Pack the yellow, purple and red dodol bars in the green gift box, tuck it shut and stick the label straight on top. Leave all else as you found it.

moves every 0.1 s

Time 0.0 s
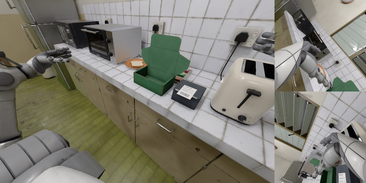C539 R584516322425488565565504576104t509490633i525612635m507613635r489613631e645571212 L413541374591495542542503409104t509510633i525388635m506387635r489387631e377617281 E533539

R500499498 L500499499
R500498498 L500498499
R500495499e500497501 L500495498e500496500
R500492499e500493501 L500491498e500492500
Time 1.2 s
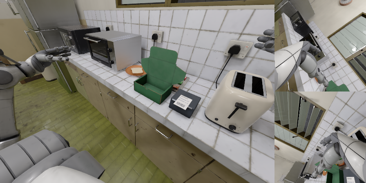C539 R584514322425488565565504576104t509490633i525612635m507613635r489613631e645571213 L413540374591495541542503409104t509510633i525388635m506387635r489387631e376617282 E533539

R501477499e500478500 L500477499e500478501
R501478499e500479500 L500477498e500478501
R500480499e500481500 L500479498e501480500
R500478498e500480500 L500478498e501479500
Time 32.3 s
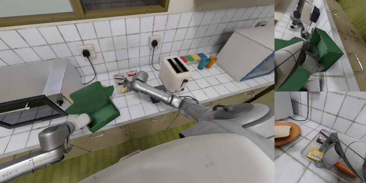C553 R473667386466593484457500590024t514521634i516576636m507547581r489543571e571626316 L417658311468587538423500436000t516462634i518442635m507451567r488453560e351587222 E477553

Rt500499500i500499500 Lt502477491
Rt500504500i500496499m500500499r500500499 Lt502477491
Rt500508499i501492498m500500497r500500497 Lt502476491
Rt500511498i501489497m500500496 Lt501477491
Rt500511499r500500497 Lt501477491
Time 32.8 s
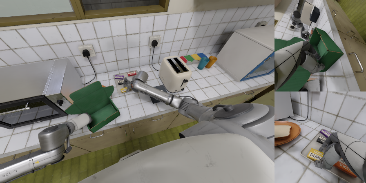C553 R473667386466593484457500590022t514521633i516573635m507547577r489543569e571626316 L417658311468587538423500436000t516462634i518442635m507451567r488453560e351587222 E477553

Rt500511499i501490498m500500497r500500497 Lt501476491
Rt501511499m500500497r500500497 Lt501476491
Rt501511499m500500497r500500497 Lt501476491
Rt501511499m500500497r500501497 Lt501476491
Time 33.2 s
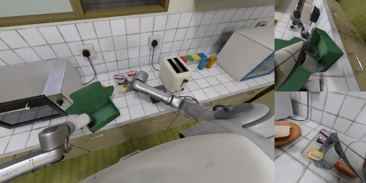C553 R473667386466593484457500590022t514521634i516573635m507547573r489543565e571626316 L417658311468587538423500436000t516462634i518442635m507451567r488453560e351587222 E477553

R501503499t501511499m500500497r500501497 Lt501476491
R500499499t501511499m500500497r500501497 Lt501476491
R499498502t500511498m500500497r500501498 Lt501476491
R498498506t500511498m500501497 Lt501476491
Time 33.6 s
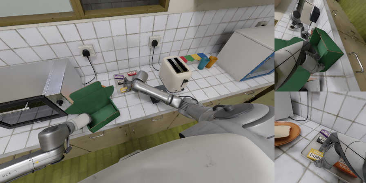C553 R473667386466593484457500590022t514521634i516573635m507547569r489545561e571626316 L417658310468587538423500436000t516462634i518442635m507451567r488453560e351587221 E477553

R497498508t500509498i501492498r500501499 Lt501476491
R497498508t500505499i501496499m500501499 Lt501476491
R498499505t500505499m500500502r500500501 Lt501476491
R499499502t500506499m500500503r500500502 Lt501476491
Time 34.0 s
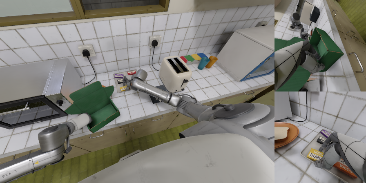C553 R472667389466593484457500590024t514521634i516574635m507548569r489546561e569625318 L417658310468587538423500436000t516462634i518442635m507451567r488453560e351587221 E477553

Rt500506499r500500503 Lt501476491
Rt500506499m500500502 Lt501476491
Rt500505500i500496500 Lt501476491
R501500499t500502500i500498500m499500500r500500499 Lt501476491
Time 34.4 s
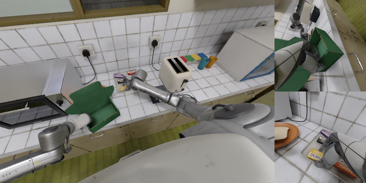C553 R471667389466593485457499591024t514521634i516574636m507548572r489546564e569625318 L417658310468587538423500436000t516462634i518442635m507451567r488453560e351587221 E477553

R501501499t500499500i500499500m500500499 Lt501476491
R503501496i500500499 Lt501476491
R505500492t500499500i500501500 Lt501476491
R506500489t499498500i500501500 Lt501476491
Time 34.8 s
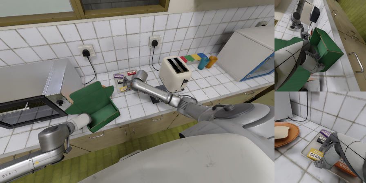C553 R472667387466593485457499590025t514520634i516576636m507548571r489546563e570626317 L417658310468587538423500436000t516462634i518442635m507451567r488453560e351587221 E477553

R506500488t499497500i500502500 Lt501476491
R506500488 Lt501476491
R506499489t500499500e508500497 Lt501476491
R505498491t500501500i501500500 Lt501476491
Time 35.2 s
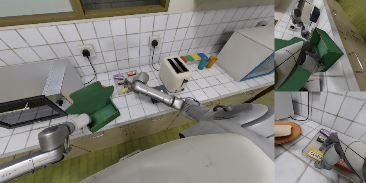C553 R475667383466593485458499591029t513518634i516578635m507548571r489546563e573627314 L417658310468587538423500436000t516462634i518442635m507451567r488453560e351587221 E477553

R503496495 Lt501476491
R501495498i501499499 Lt501476491
Rt500501500 Lt501476491
Ri500499500 Lt501476491
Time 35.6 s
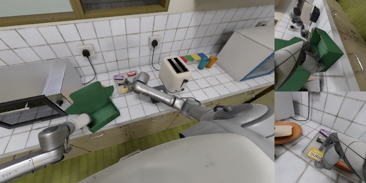C553 R475666382466593485457499590027t513519634i517578635m507548571r489546563e574627314 L417658310468587538423500436000t516462634i518442635m507451567r488453560e351587221 E477553

Lt501476491
Lt501476491
Lt501476491
Lt501476491
Lt501476491
